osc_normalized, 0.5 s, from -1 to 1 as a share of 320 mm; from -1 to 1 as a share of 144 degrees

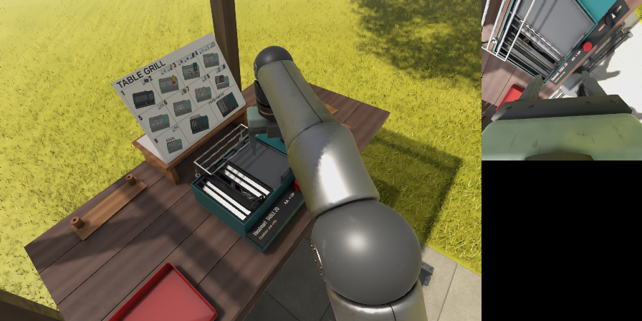R 541 -337 295, 0 0 -100, -70 -71 0, 80. Base. Camera 265 39 775, 48 -46 -75, -74 -67 -7

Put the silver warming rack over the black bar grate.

done
